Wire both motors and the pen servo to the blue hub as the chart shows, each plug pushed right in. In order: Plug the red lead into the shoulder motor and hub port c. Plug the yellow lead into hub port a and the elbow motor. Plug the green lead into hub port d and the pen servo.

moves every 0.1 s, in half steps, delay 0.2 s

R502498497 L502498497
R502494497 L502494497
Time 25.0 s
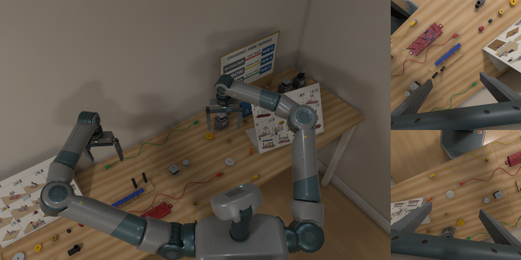C548 R514780501500600500400500497128e588726460 L377788465500600500400500497128e368725380

R502484497e496488502 L502482497e501484506
R502468497e496472502 L501466498e501468506
R502450497e496454502 L504448498e502450507
R504434498e494444501 L504432498e504440505
R504428498e493440499 L502426497e505436506
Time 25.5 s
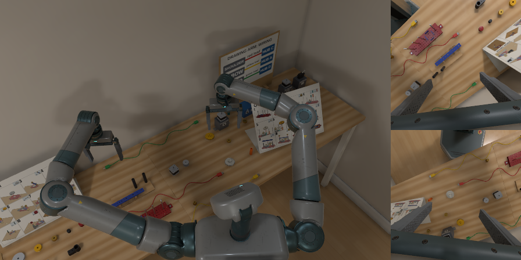C548 R514776501500600500400500497128e588722460 L377784465500600500400500497128e368722380

R501430498e492442501 L502430497e504436505
R501434498e493442502 L502434497e504438505
R501438498e493444502 L501438498e502438507
R502438497e496444502 L501438498e502440507
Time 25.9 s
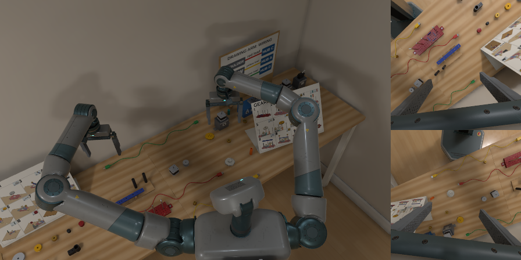C548 R514765501500600500400500497128e588712460 L377773465500600500400500497128e368712380

R502442497e496446502 L502440497e501442506
R502442497e496446502 L502440497e501442506
R504442498e496446502 L502440497e501442506
R504444498e496446502 L502444497e501444506
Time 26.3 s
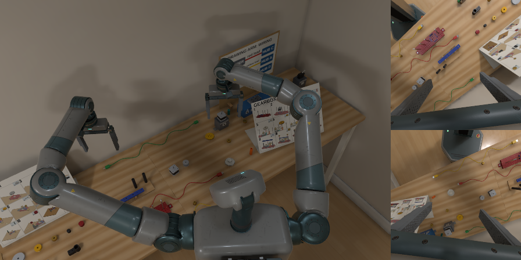C548 R514757501500600500400500497128e588703460 L377765465500600500400500497128e369703380

R504454498e499452504 L502454497e498448506
R502470497e496468505 L504470498
hold
hold
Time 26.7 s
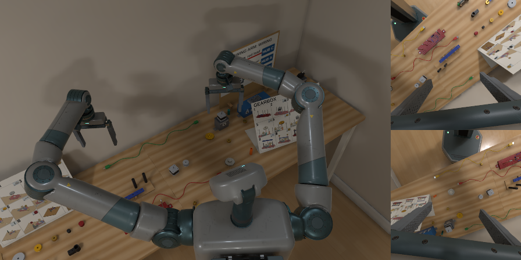C548 R515749501500600500400500497128e588695460 L377756465500600500400500497128e368695380

hold
hold
hold
hold
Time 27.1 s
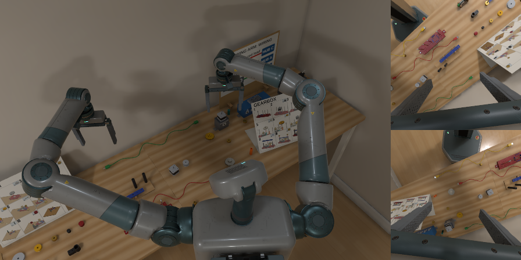C548 R514748501500600500400500497128e588694460 L377756465500600500400500497128e368694380

L501496496
L499498494
L496498492500498500500
L493500489502496501500
L489502484502492501500
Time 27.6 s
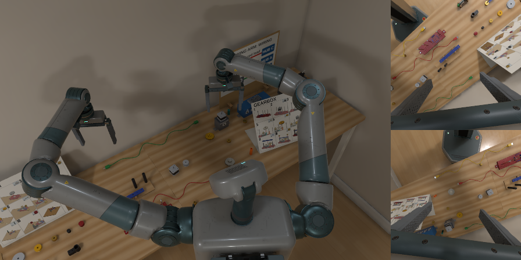C548 R514748501500600500400500497128e588694460 L377756465500600500400500497128e368694380

L485504481502490501500
L480504477500488503500e495504484
L478506473500488503500e495504484
L478508470500486503500e493506479
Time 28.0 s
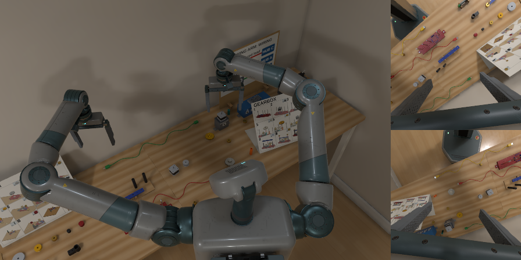C548 R514748501500600500400500497128e588694460 L374757462499600500400499492128e367696377

L474510468500484500500e491512475
L473514464500482500500
L469518461500480500500
L471522460500480503500
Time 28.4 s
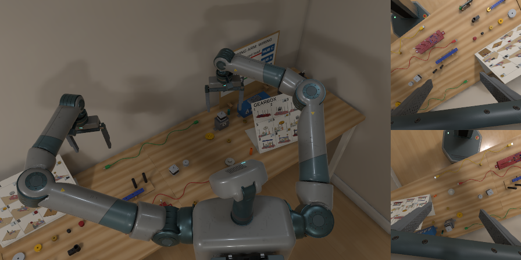C548 R515748501500600500400500497128e588694460 L370759457499600500401499483128e365698372

L472524458500478503500e486526466
L473528456499478502500e486526466
L475532458500476500500e486530466
L476538459500476500500
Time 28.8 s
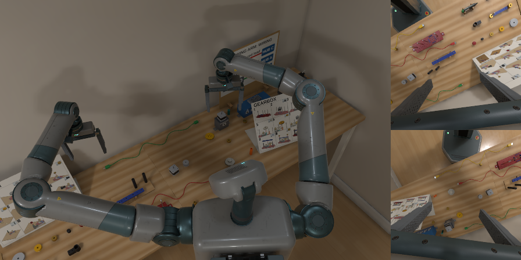C548 R514748501500600500400500497128e588694460 L365763452498600501404498473128e362702366

L481542460500476500500
L484544462498478499500
L488548463498478499500e484548475
L494550468500478497500e483554479
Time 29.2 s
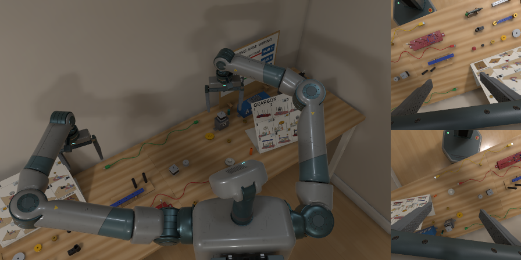C548 R514748501500600500400500497128e588694460 L362769446499600501408499461128e360709360

L499554472500478497500e481564483
L504554478500478497500e483562489
L511556483498480499500e482568497
L516556489500482500500e484568501
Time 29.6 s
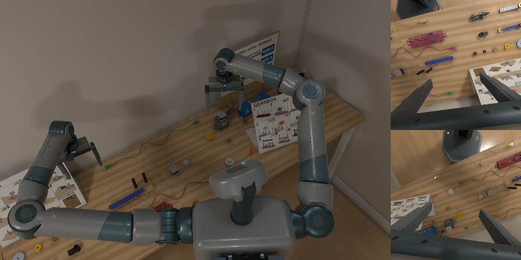C548 R514748501500600500400500497128e588694460 L360778442500600501413501450128e357717356

L522556494500484500500e485570506
L529556502501484498500e486572512
L534552509501486498500e487572517
L537550514503486500500e489570524
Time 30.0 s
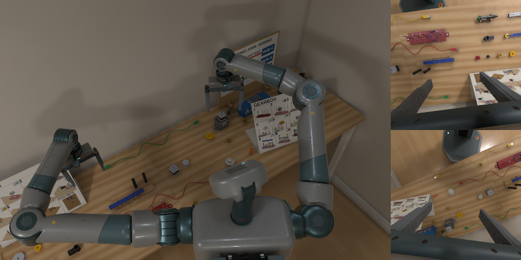C548 R514748501500600500400500497128e588695460 L364788441501600501419501441128e355727356

L541546519502488501500e491562531
L546542523503490502500e492560537
L549536528503492502500e494554544
L552530530505492504500e496548545
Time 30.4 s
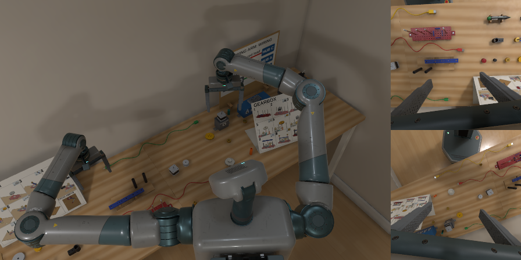C548 R514748501500600500400500497128e588694460 L369795444500600502423502436128e354736359

L551524535505492504500
L553520536505494506500
L553514539505494506500
Re493502502 L553510539507496508500e503524555
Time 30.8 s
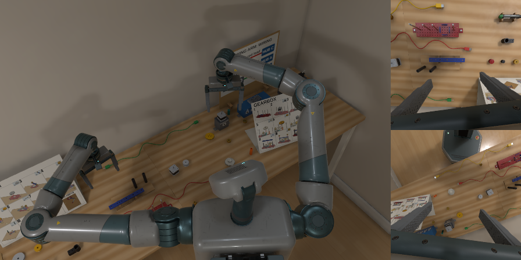C548 R514748501500600500400500497128e588695460 L376800449498600504426501433128e353743365

L552504540508496509500e504516556
L552498540510498510500e504510556
L554494542511498511500e506504561
Re495500504 L551490539511498511500e509498557
